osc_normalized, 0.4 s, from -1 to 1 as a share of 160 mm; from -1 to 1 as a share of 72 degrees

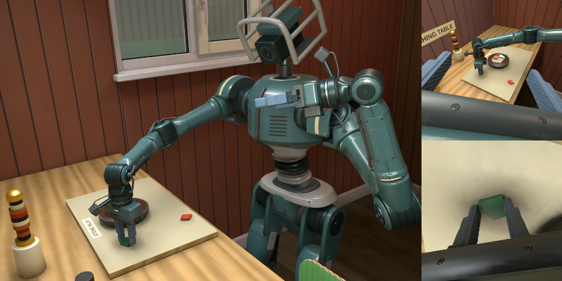R 596 -111 38, 0 0 -100, 35 -94 0, 34. L 345 242 454, 41 -89 -22, -90 -36 -24, 110. Base. Camera 962 839 649, -56 -77 -31, -79 61 -6

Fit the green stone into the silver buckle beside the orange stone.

[-0.056, -0.165, 0.232, -0.001, 0.000, -0.294, 0.44, 0.000, 0.000, 0.000, 0.000, 0.000, 0.000, -1.00, 0.000, 0.000, 0.000]
